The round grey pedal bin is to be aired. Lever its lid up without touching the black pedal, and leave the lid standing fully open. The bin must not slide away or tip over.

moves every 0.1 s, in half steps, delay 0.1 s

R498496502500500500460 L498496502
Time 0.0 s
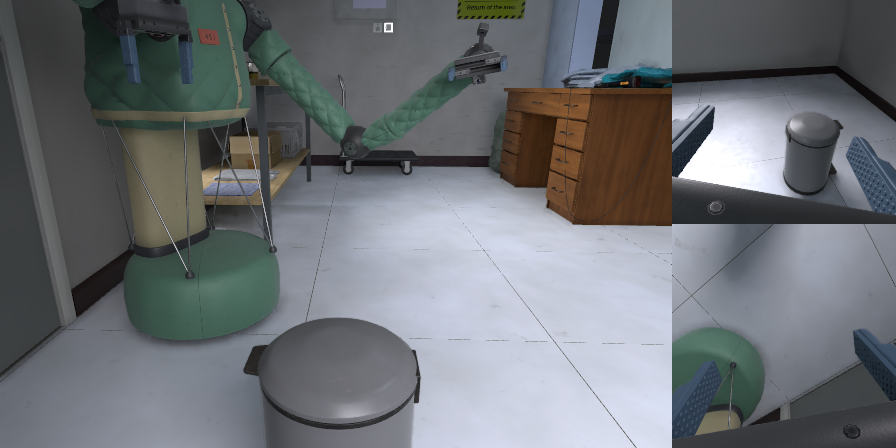C517 R423498455500600500456500410110e308391442 L585491525469518407408518534110e518546644

R502506496498500498460
R507520486498500494460
R513540471496500490460 L500498502
R518556457493500486460
R522570449491500484460
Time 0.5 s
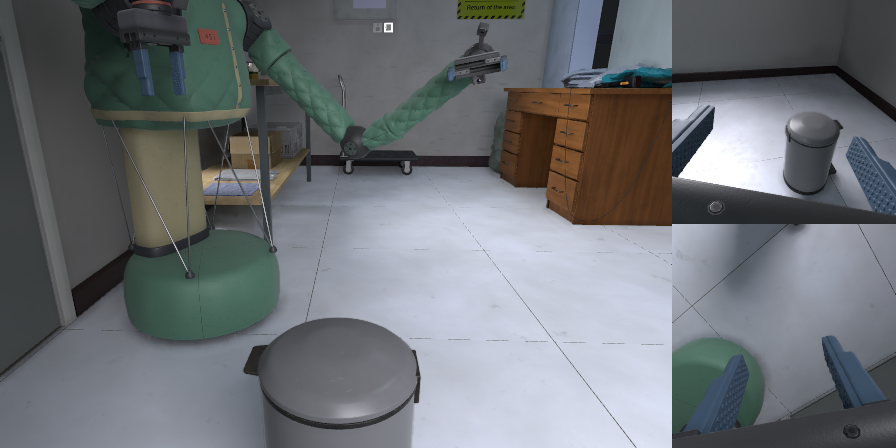C517 R425505450505600498456500410051e309394441 L585491525469518407408518534110e518546644

R524576447491500482460
R526580445491500482500
R526580445489500482500
R526580447489500480500
R526580447489500480500
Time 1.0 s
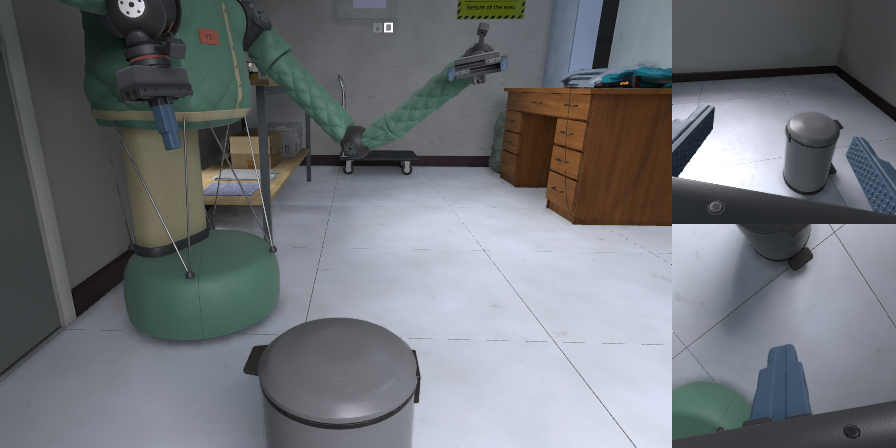C517 R432527434521597490456500410000e311408433 L585491525469518407408518534110e518546644

R526580449489500480500
R528584449489500480500
R526582451491500482500
R528584453491500482500
R528584455489500480500
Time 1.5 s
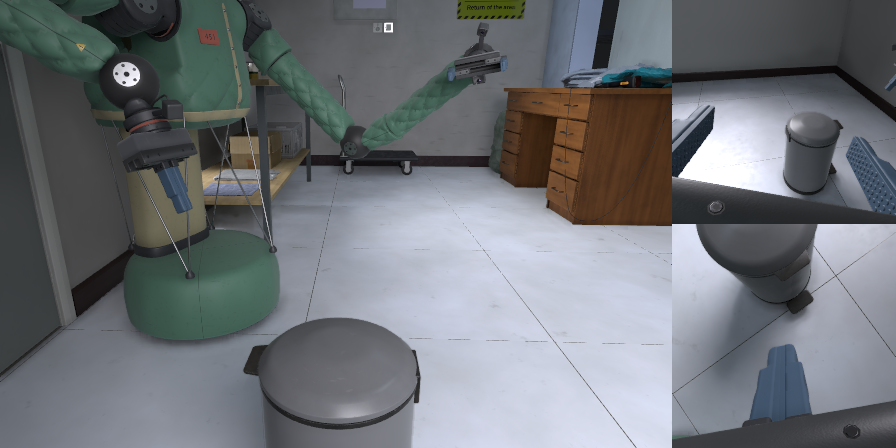C517 R440551420537591483456501410000e313428426 L585491525469518407408518534110e518546644

R528586455489500480500
R528586455489500480500
R526584459489502480500
R526584463491502480500
R526586465491500482500
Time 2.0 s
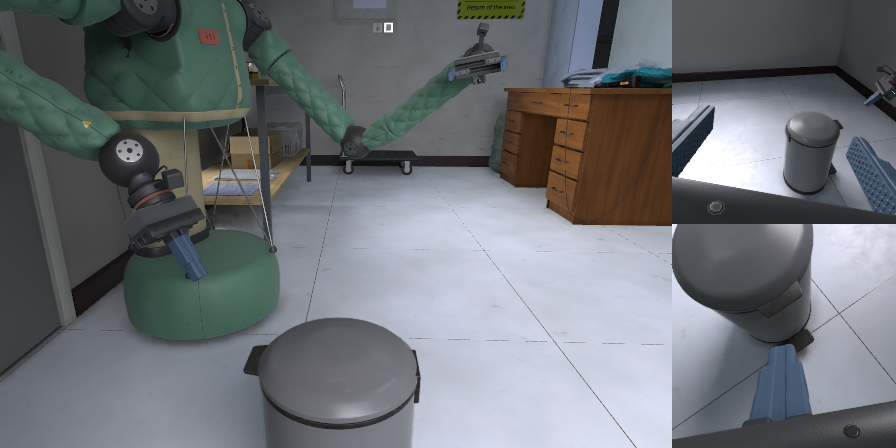C517 R447575408552581475456500410000e316453423 L585491525469518407408518534110e518546644

R527584467489500482500
R525576473491500482500
R519562479493500486500
R511542485494502490500
R508520494
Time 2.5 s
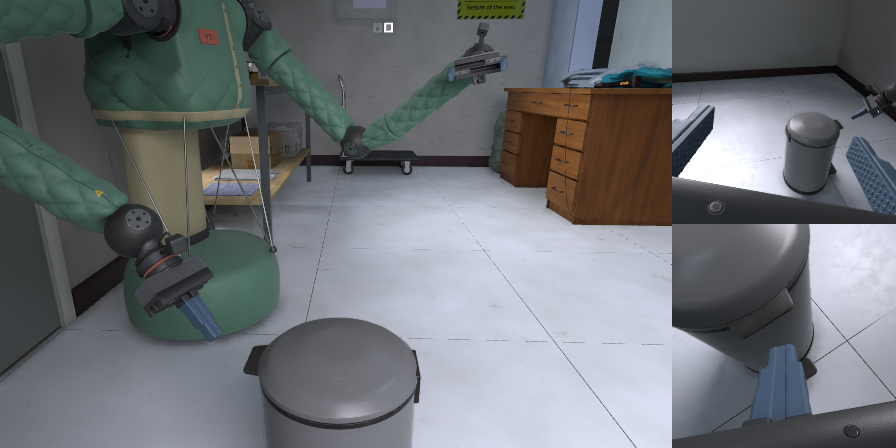C517 R454596400563571470457500410000e319477425 L585491525469518407408518534110e518546644

R502504500
hold
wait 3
R498494502
R498492502
hold
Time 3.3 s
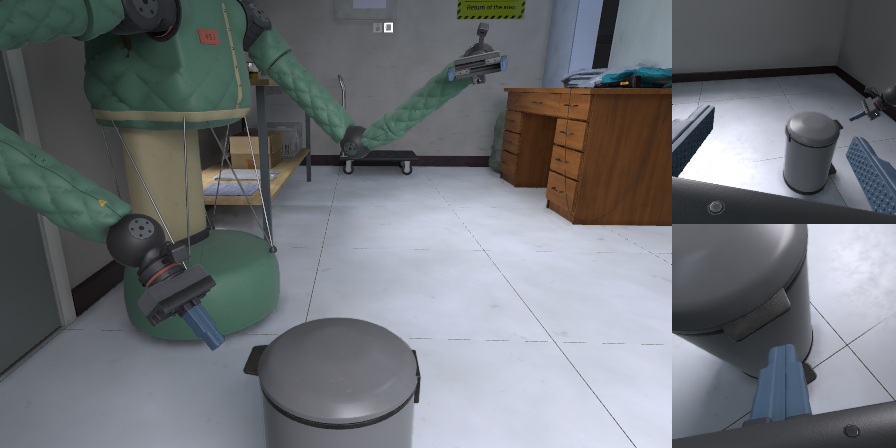C517 R454598400564570469456500410000e319482426 L585491525469518407408518534110e518546644

hold
hold
R502516502
R506536502
R518554501500500498500
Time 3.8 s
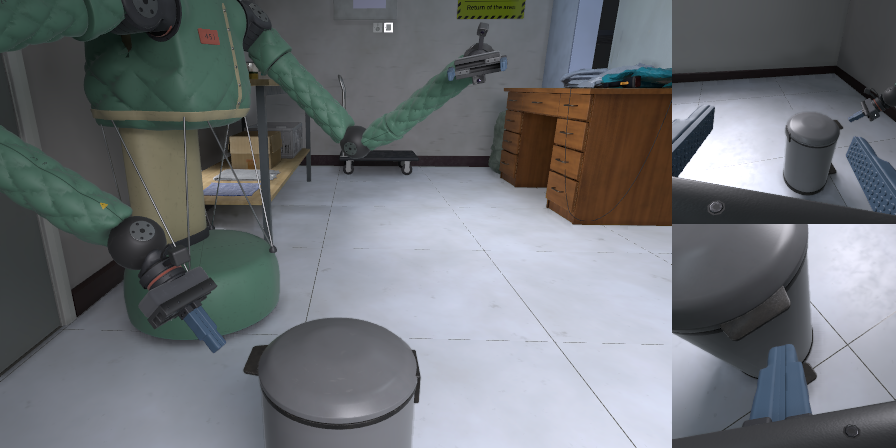C517 R455601400564570469456500410000e319483426 L585491525469518407408518534110e518546644

R530560501
R538548502
R540526500
R534502500
R524482499
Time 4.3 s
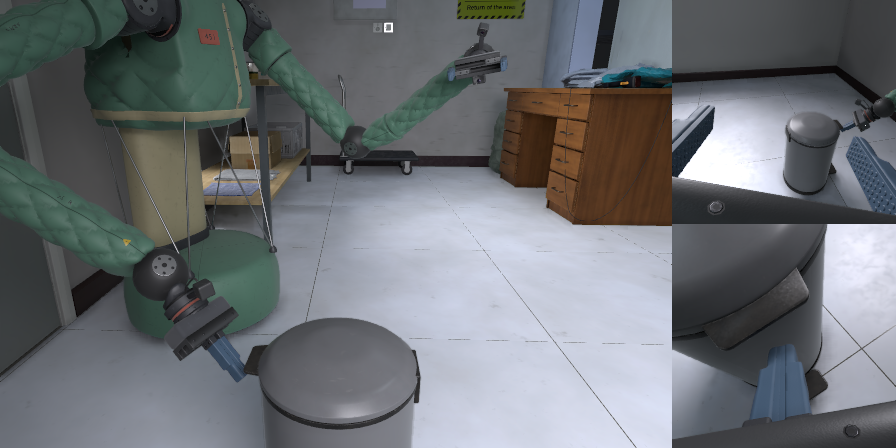C517 R464613400565569469456500410000e326500430 L585491525469518407408518534110e518546644

R512470501
R504464502
R500462500
R500456500
R502448500
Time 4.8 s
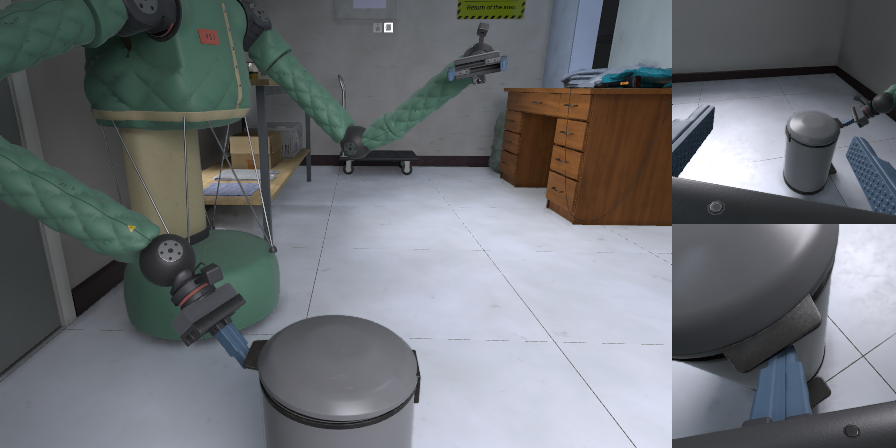C517 R467605400565570469456500410000e327497428 L585491525469518407408518534110e518546644

R504442500
R510426500
R516414499
R526404499500500498500
R536398498
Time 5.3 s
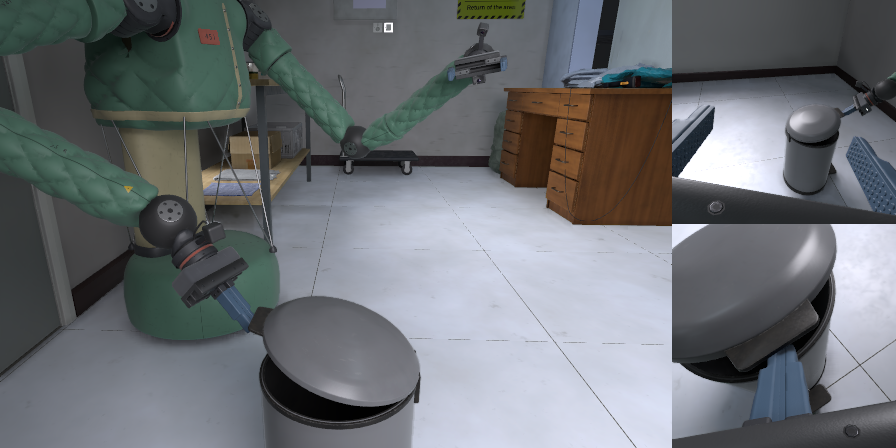C517 R470587399565569469456500410000e325485425 L585491525469518407408518534110e518546644

R546400498e519474487
R556402497498500498500
R564408499
R568418499
R578422496
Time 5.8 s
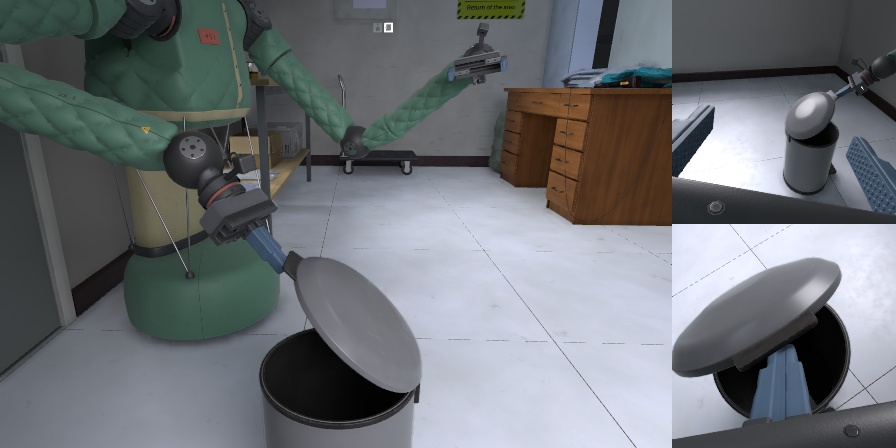C517 R484562398565569468456500410000e329478421 L585491525469518407408518534110e518546644

R584428496
R588440496498500498500
R594446496498500496500
R594458496e586548498
R588468498
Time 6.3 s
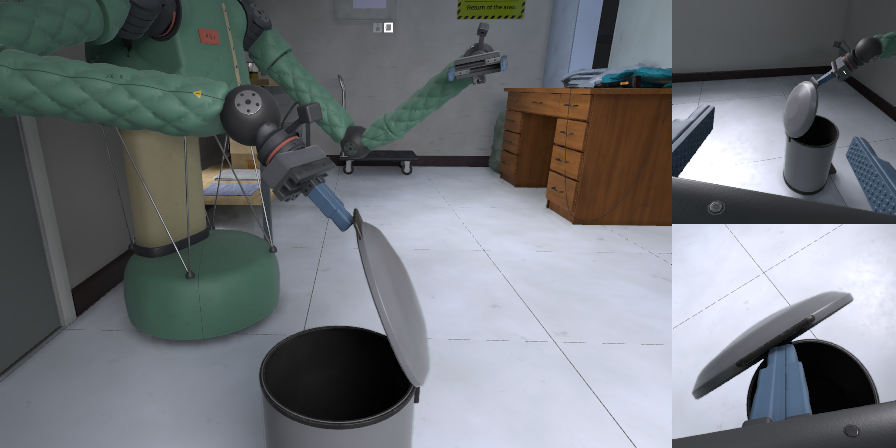C517 R508546397566568468456500410000e345488420 L585491525469518407408518534110e518546644

R578476498500500498500
R568482499
R554488498498500498500
R548492498
R540494500
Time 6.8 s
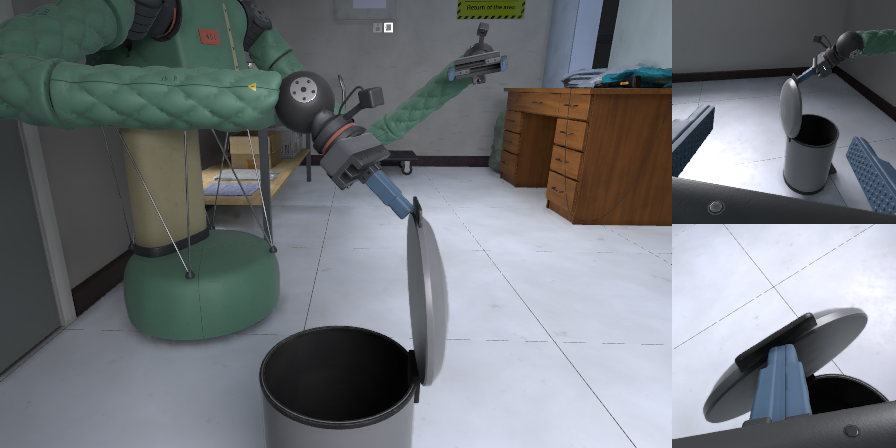C517 R527542395567567468456500410000e363496420 L585491525469518407408518534110e518546644

R532496501
R524498501500500498500
R516496499
R508494502
hold
